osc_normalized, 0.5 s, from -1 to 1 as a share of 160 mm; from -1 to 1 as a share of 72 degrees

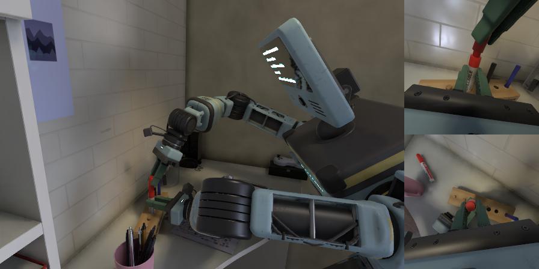R 643 -57 148, 39 28 -87, 57 -82 -1, 19. L 648 -52 75, 97 -23 -1, -23 -97 0, 17. Base. Camera 438 605 496, 8 -96 -27, -100 -9 3

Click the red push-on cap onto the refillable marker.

[0.015, 0.013, -0.012, -0.073, 0.108, 0.000, 0.99, -0.004, 0.001, 0.000, 0.000, 0.000, 0.000, 0.87, 0.000, 0.000, 0.000]
